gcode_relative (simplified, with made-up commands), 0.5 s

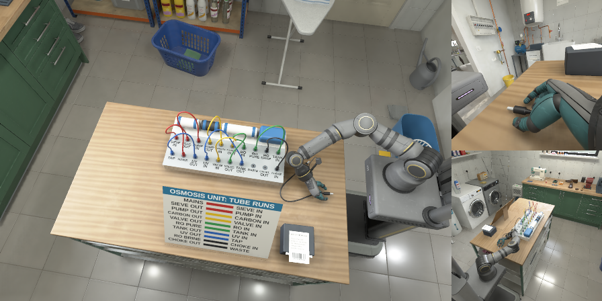R 374 117 11, -80 -7 -59, -9 100 0, 20, tips 12 17 104, 13 62 105, 5 36 62. Base. Camera 769 577 1191, 6 -45 -89, -99 -16 2

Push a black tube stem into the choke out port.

G91 G1 X-0.7 Y-0.2 Z0.1 A0.0 B0.0 C0.0 S11.3
M100 (thumb) 6.5 10.4 0.1
M100 (index) 0.1 -6.1 0.0
